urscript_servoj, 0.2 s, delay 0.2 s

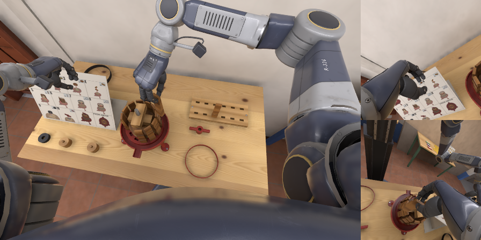R joints 14 87 -87 79 123 -80 -73, 384 47 367, -1 1 -100, -72 70 1, 5, tips 15 39 123, 24 58 125, 6 58 125, -10 42 56, -22 42 51. L joints 84 48 -64 111 57 -76 -4, 474 340 358, 17 -4 -98, -96 20 -18, 18, tips 15 -30 125, 24 -63 126, 6 -63 126, -10 -41 66, -22 -39 60. Torso joints 756. Base. Head -5 65. Camera 94 -4 795, 42 -4 -91, -9 -100 0
servoj([0.2503, 1.5200, -1.5196, 1.3846, 2.1392, -1.4028, -1.2810]) # right
rq_move(242) # right
set_thumb([0.015, 0.039, 0.123]) # right
set_index([0.024, 0.058, 0.125]) # right
set_middle([0.006, 0.058, 0.125]) # right
set_ring([-0.010, 0.042, 0.056]) # right
set_little([-0.022, 0.042, 0.051]) # right
servoj([1.4583, 0.8435, -1.1238, 1.9425, 0.9969, -1.3215, -0.0727]) # left
rq_move(208) # left
set_thumb([0.015, -0.030, 0.125]) # left
set_index([0.024, -0.063, 0.126]) # left
set_middle([0.006, -0.063, 0.126]) # left
set_ring([-0.010, -0.041, 0.066]) # left
set_little([-0.022, -0.039, 0.060]) # left
set_torso([0.756])
set_base([0.000, 0.000, 0.0000])
set_head([-0.0886, 1.1350])

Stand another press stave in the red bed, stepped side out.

servoj([0.0245, 1.5755, -1.5262, 1.3131, 2.1154, -1.2225, -1.0116]) # right
rq_move(255) # right
set_thumb([0.017, 0.054, 0.117]) # right
set_index([0.022, 0.050, 0.122]) # right
set_middle([0.006, 0.051, 0.121]) # right
set_ring([-0.010, 0.041, 0.057]) # right
set_little([-0.021, 0.042, 0.051]) # right
servoj([1.4577, 0.8446, -1.1228, 1.9420, 0.9981, -1.3219, -0.0723]) # left
rq_move(207) # left
set_middle([0.006, -0.063, 0.125]) # left
set_little([-0.021, -0.039, 0.059]) # left
set_base([0.000, 0.000, -0.0002])
